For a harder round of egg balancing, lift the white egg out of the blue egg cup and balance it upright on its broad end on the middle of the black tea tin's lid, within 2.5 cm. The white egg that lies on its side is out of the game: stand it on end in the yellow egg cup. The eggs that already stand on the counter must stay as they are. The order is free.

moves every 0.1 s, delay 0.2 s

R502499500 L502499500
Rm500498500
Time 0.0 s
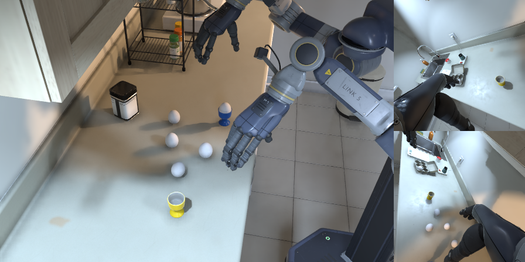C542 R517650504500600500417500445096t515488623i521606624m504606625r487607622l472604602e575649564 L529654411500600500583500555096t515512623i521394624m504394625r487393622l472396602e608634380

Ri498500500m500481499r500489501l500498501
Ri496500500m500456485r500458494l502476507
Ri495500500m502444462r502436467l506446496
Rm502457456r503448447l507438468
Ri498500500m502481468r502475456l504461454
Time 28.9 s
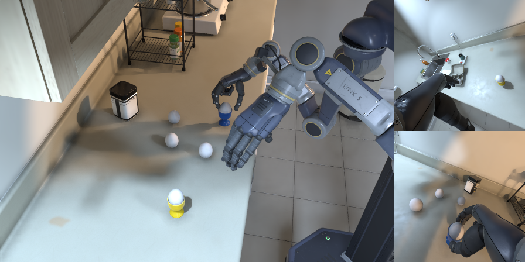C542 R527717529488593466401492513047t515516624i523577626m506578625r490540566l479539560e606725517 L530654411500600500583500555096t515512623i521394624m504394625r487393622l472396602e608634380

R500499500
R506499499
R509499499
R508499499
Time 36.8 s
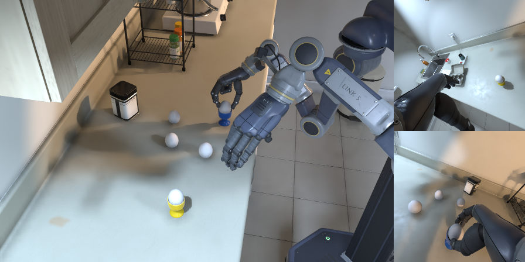C542 R526715529488593465401492513035t515521624i523571625m506572625r490542556l478542551e604724517 L529654411500600500583500555096t515512623i521394624m504394625r487393622l472396602e608634380

hold
hold
R501491500
R499483500500502500500t500507499i500496500m500497500r500501500
R492477501500504500500r500501501l500500501
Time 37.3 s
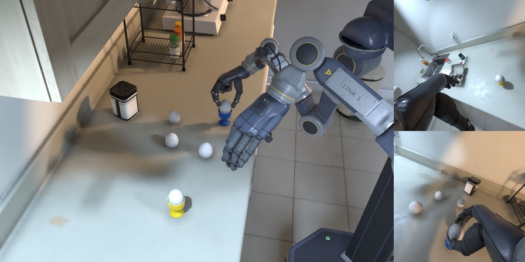C542 R526713529488593465401492513035t515521624i523571625m506572625r490542556l478542551e603724519 L529654411500600500583500555096t515512623i521394624m504394625r487393622l472396602e608634380

R482474503500505500500i500497499r500500501
R469478505500508500500t500506499r500500501
R459484506501510501500l501499501
R453488507501510501500m500498499r500500501
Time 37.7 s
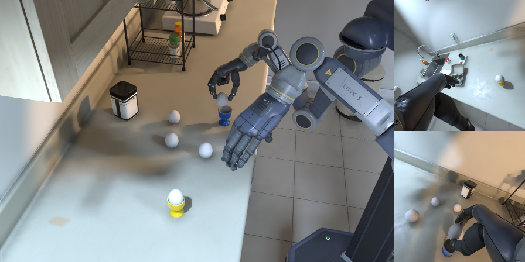C542 R519704530486593466402492519035t515521624i524571626m506572626r490542557l478542552e594719526 L530654411500600500583500555096t515512623i521394624m504394625r487393622l472396602e608634380

R451490507500511501500
R451490507500512501500
R452490507501511501500t501506499e472480508
R451490507501511501500m500497499
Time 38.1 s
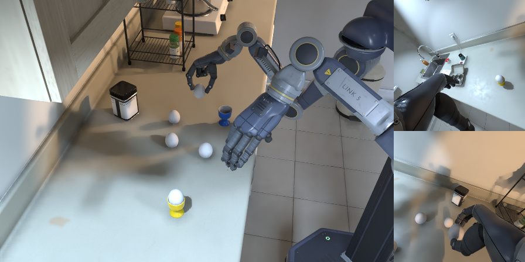C542 R495699533480593469407492537035t515521624i524571625m506572625r490542558l478541553e581712531 L529654411500600500583500555096t515512623i521394624m504394625r487393622l472396602e608634380

R451490508501512501500
R451490508501512502500
R451490507501511502500
R451489507501511501500
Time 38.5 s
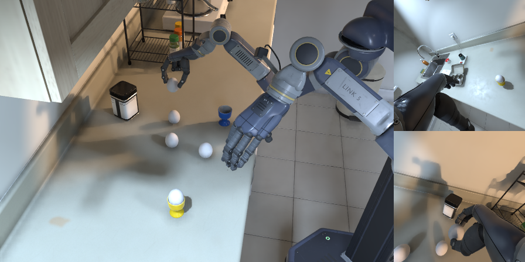C542 R475696536476593473414492550035t515521624i524571625m506572625r490542558l478541553e567701532 L529654411500600500583500555096t515512623i521394624m504394625r487393622l472396602e608634380

R451490508501512501500
R452491508500512501500
R454493507500511501500
R463498506501509502500
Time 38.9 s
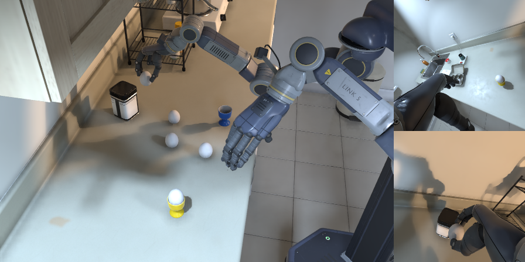C542 R449691540471593478425492565035t515521624i524571625m506572625r490542558l478541553e553684528 L529654411500600500583500555096t515512623i521394624m504394625r487393622l472396602e609634380

R474505504501508502500
R487510503501505501500
R497512501501502501500
R501511500
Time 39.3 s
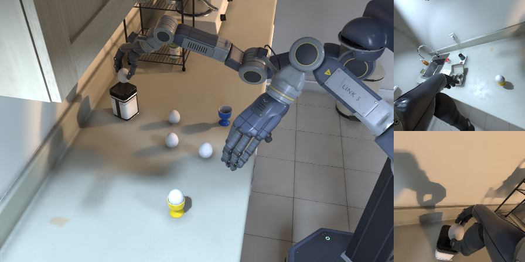C542 R436692541468593482432491573035t515521624i524571625m506572625r490542558l478541553e546671523 L529654411500600500583500555096t515512623i521394624m504394625r487393622l472396602e609634380

R502507500
hold
hold
hold
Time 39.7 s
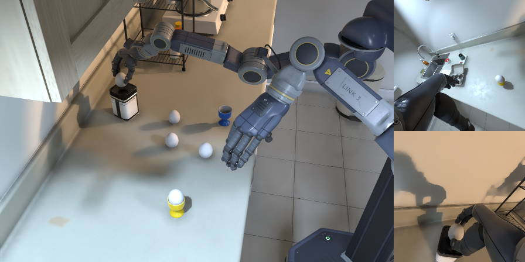C542 R436697542467593483433490573035t515521624i524571625m506572625r490542558l478541553e547673523 L529654411500600500583500555096t515512623i521394624m504394625r487393622l472396602e609634380

hold
hold
R503499500
hold
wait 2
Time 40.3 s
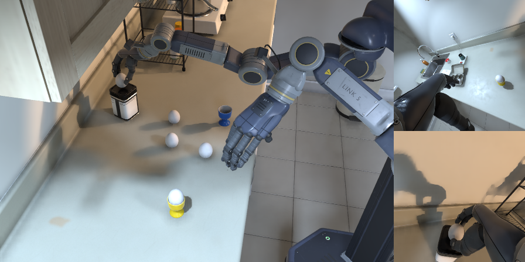C542 R436697542467593483433490573035t515521624i524571625m506572625r490542558l478541553e547674523 L529654411500600500583500555096t515512623i521394624m504394625r487393622l472396602e609634380

R502499499
R502500499500500499500
R502501499
R502500499501500499500
hold
R502499500
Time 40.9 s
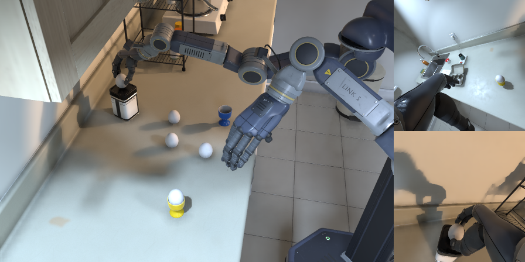C542 R436698542469594483432490573035t515521624i524571625m506572625r490542558l478541553e547673523 L529654411500600500583500555096t515512623i521394624m504394625r487393622l472396602e609634380

hold
hold
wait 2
R502499499
hold
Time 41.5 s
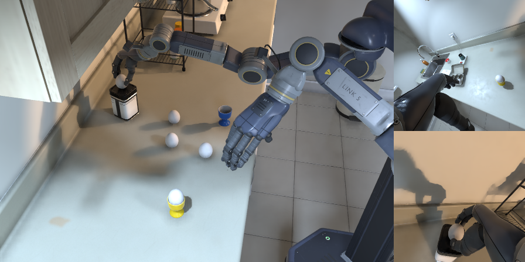C542 R436698542469594484432490573035t515521624i524571625m506572625r490542558l478541553e547673523 L529654411500600500583500555096t515512623i521394624m504394625r487393622l472396602e609634380

hold
R503499500
hold
hold
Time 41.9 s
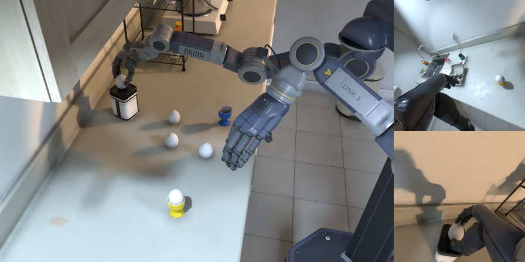C542 R436698542469594484432490573035t515521624i524571625m506572625r490542558l478541553e547673523 L529654411500600500583500555096t515512623i521394624m504394625r487393622l472396602e609634380

R502498500499500500500
R502497500498500500500
hold
hold
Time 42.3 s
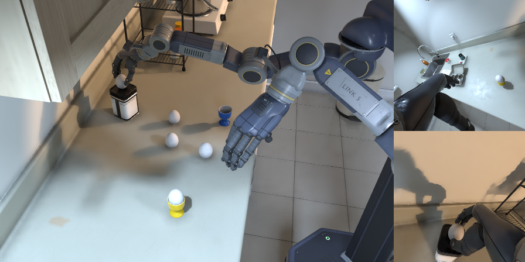C542 R436698542469593482432492573035t515521624i524571625m506572625r490542558l478541553e546672523 L529654411500600500583500555096t515512623i521394624m504394625r487393622l472396602e609634380

hold
hold
Rt502506499i499497500r500500501l500500501
hold
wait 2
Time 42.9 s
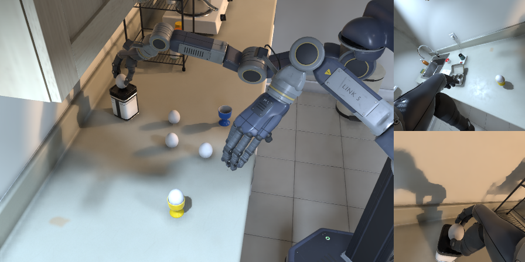C542 R436698542469593482432492573035t516521624i524571625m506572625r490542559l478541553e546672523 L529654411500600500583500555096t515512623i521394624m504394625r487393622l472396602e609634380

R503499499
R503500499501500500500
hold
Rt499506499
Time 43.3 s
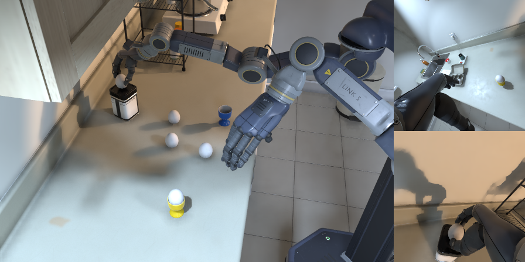C542 R436698542469593482432492573035t517521624i523571626m506572625r490542559l478541554e547673523 L529654411500600500583500555096t515512623i521394624m504394625r487393622l472396602e609634380

hold
hold
R502499500500500501500
R503498500501500502500
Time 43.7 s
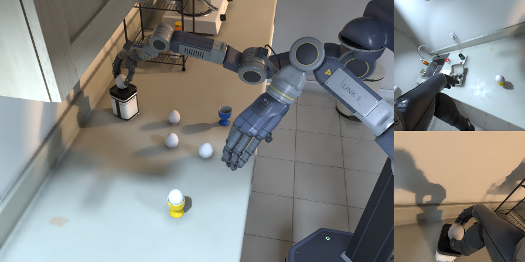C542 R436698542469594483432491573035t516521624i523571626m506572625r490542559l478541554e547673523 L529654411500600500583500555096t515512623i521394624m504394625r487393622l472396602e609634380

R503498499501501502500
R503499499
R502498499500500501500
hold
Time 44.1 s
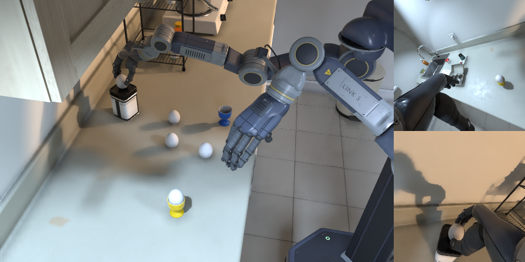C542 R436698542467593484433489574035t516521624i523571626m506572625r490542559l478541554e547675523 L529654411500600500583500555096t515512623i521394624m504394625r487393622l472396602e609634380

hold
hold
R503499500499500500500
hold
R502499500499500501500
